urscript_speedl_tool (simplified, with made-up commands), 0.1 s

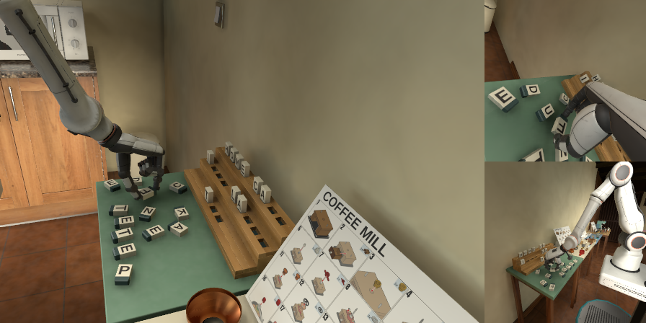R -233 568 894, 20 97 -12, 64 -4 77, 27, tips 21 33 177, 22 99 178, 9 62 91, -14 59 81, -31 59 73. Base. Camera 620, 4 46 89, 100 -8 0

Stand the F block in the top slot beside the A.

speedl(in_tool([-0.012, 0.008, -0.010, -0.13, -0.01, -0.47]), a=5)
rq_move(232)
set_thumb([0.000, 0.000, 0.000])
set_index([0.000, 0.000, 0.000])
set_middle([0.000, 0.013, -0.011])
set_ring([-0.001, 0.015, -0.010])
set_little([0.000, 0.000, 0.000])
set_base([0.000, 0.000, 0.00])
